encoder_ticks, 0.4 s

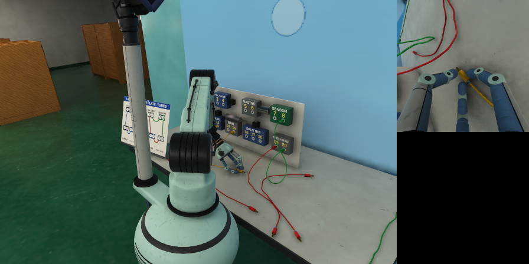R joints -43 62 89 133 -63 156, 426 202 18, 17 -69 -71, -17 69 -71, 21, tips 0 -20 147, 16 8 146, -17 8 146. Torso joints 318. Base. Camera -413 -542 738, 57 71 -41, 75 -65 -7
1561,2754,3058,3561,1333,3822,21,0,-20,147,16,8,146,-17,8,146,318,0,0,2048

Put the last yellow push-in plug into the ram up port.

1562,2755,3058,3560,1335,3823,0,0,-12,147,-4,-2,136,2,-1,138,318,0,0,2048
